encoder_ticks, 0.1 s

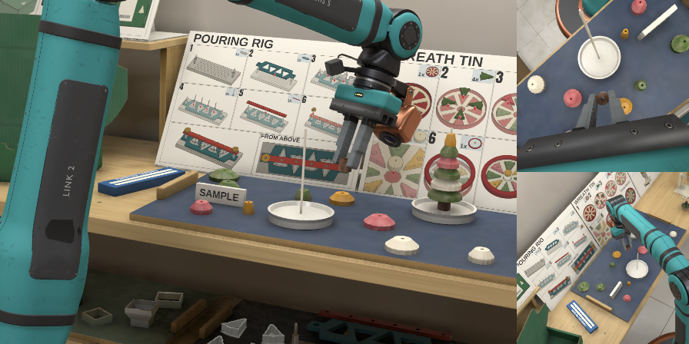R joints 33 6 101 -2 96 -4, 528 -316 104, -33 19 -92, 49 87 0, 21. Camera -841 -635 432, 92 32 -25, 34 -94 4
2429,2117,3192,2031,3137,2002,21

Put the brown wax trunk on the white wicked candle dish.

2448,2091,3161,2074,3195,2112,16
